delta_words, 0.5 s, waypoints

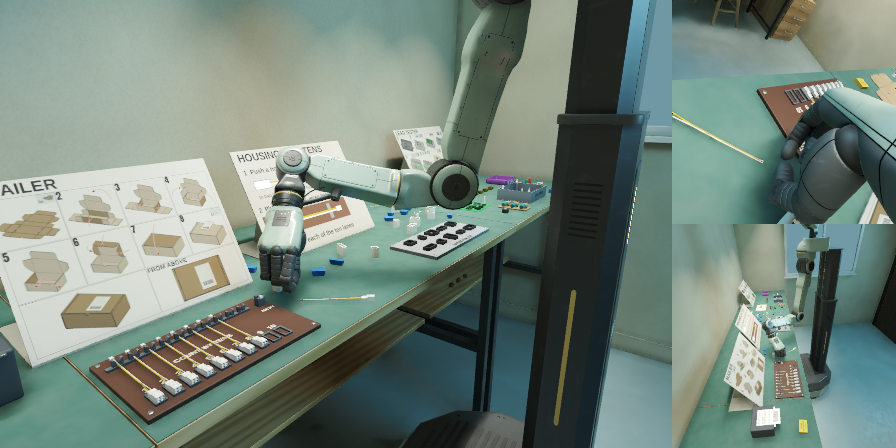R -96 354 811, 0 100 -2, -15 -2 -99, 0, tips 22 44 128, 25 69 131, 8 52 89, -13 48 79. Base. Camera 1157, 0 26 96, 100 2 0

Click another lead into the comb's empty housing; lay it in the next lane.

R right 26 down 18 near 5 cw 1t500500500i500500500m500500500r500501500 B500500500
